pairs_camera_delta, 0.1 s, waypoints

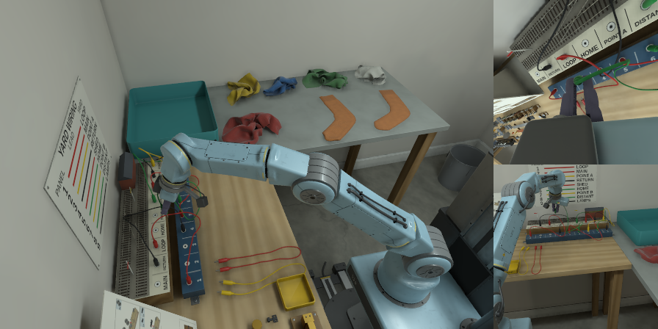R -225 123 867, -34 78 53, 9 -53 84, 10. Base. Camera 865, 0 -72 -69

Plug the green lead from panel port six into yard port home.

position x=-39 y=+34 z=+39 rotation rx=+10.4 ry=-23.3 rz=+1.0 grip=-10 | base forward=+0 left=+0 turn_left=+0.0
